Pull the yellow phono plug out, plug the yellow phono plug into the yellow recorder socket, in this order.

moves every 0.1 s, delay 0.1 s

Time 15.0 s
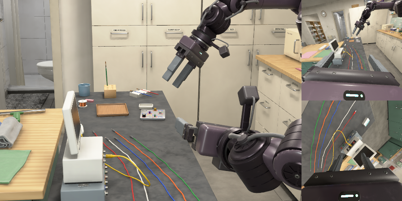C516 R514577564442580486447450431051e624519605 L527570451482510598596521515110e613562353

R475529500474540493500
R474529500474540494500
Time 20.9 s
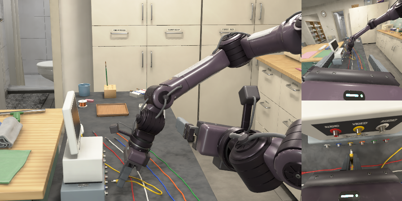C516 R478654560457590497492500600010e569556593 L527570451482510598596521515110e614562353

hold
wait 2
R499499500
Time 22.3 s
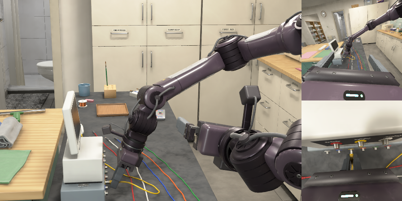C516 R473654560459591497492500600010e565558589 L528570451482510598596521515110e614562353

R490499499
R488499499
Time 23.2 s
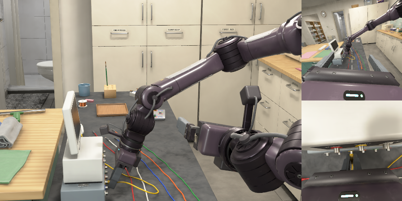C516 R472654560459591497492500600010e563559588 L528570451482510598596521515110e613562353

hold
hold
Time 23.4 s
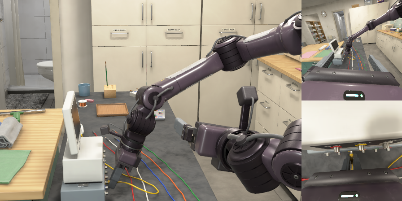C516 R472654559458591497492500600010e564558589 L527570451482510598597521516110e614562353

hold
R503498499500500500523
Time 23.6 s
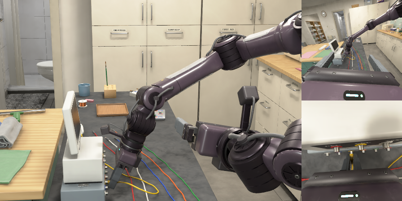C516 R472654559458591497492500600010e564557589 L527570451482510598596521516110e614562353

hold
hold
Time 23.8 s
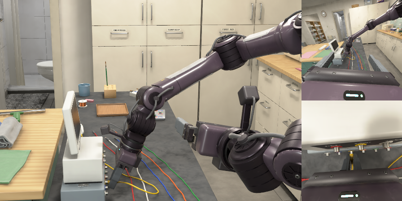C516 R472654559458591497492500600010e564557589 L527570451482510598596521516110e614562353

hold
hold
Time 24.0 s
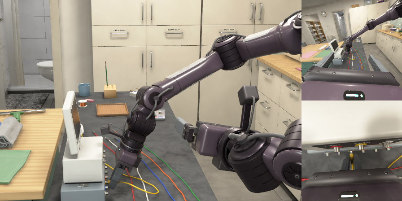C516 R472654559458591497492500600019e564557589 L527570451482510598596521515110e614562353

hold
R501499501
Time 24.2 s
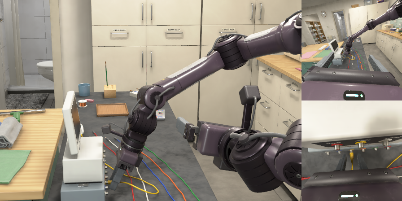C516 R473654559458591497492500600033e564557589 L528570451482510598596521515110e614561353

R504492501500500501500
R509482501500500503500
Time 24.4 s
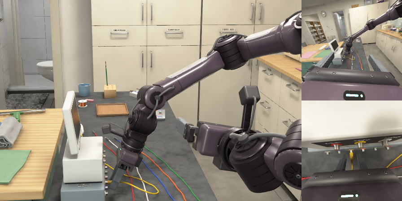C516 R473653560458591497492500600033e565557589 L527570451482510598596521515110e614562353

R516472501499500504500
R522466501499500504538
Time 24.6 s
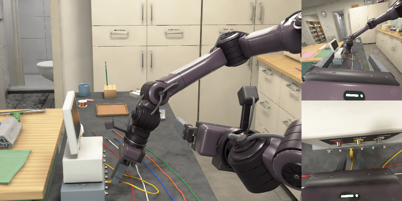C516 R474650560456590497492500600033e567555592 L527570451482510598597521515110e614562353

R525464502500499504500
R526468502500499504500
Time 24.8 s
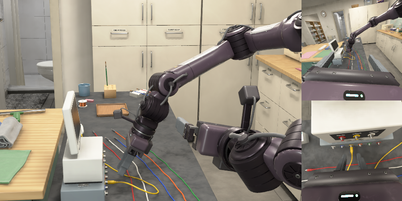C516 R479643560453588496492500600033e573551597 L527570451482510598596521515110e614562353

R522475502499500504500
R516483501499500503500
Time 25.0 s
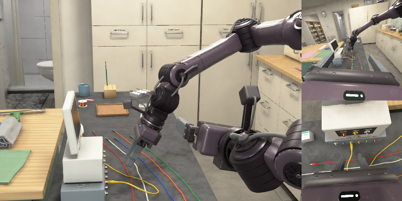C516 R486634561450586496492500600047e579546601 L527570451482510598596521515110e614562353

R509491500
hold
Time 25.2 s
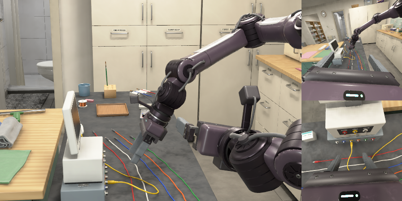C516 R489631561448585495491500600071e583543603 L527570451482510598596521515110e614562353

hold
hold
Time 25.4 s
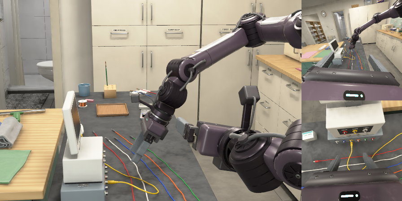C516 R489631561448585495491500600071e583542603 L527570451482510598596521515110e614562353

hold
hold
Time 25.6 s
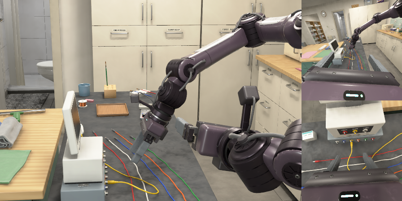C516 R489631561448585495491500600071e583542603 L527570451482510598596521515110e614562353

hold
hold
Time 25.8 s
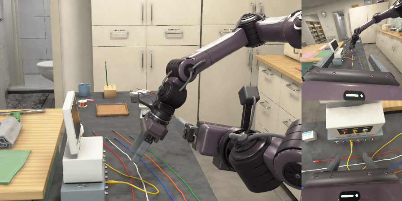C516 R489631561448585495491500600071e583542603 L527570451482510598596521515110e614562353

hold
hold
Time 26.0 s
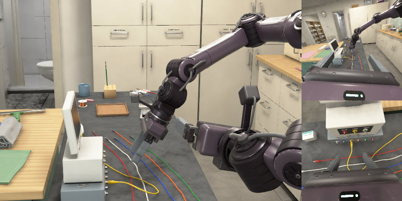C516 R489631561448585495491500600071e583542603 L527570451482510598596521515110e614562353

hold
hold
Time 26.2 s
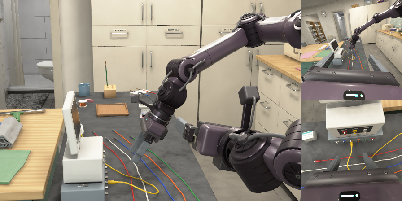C516 R489631561448585495491500600071e583542603 L527570451482510598596521515110e614562353

done
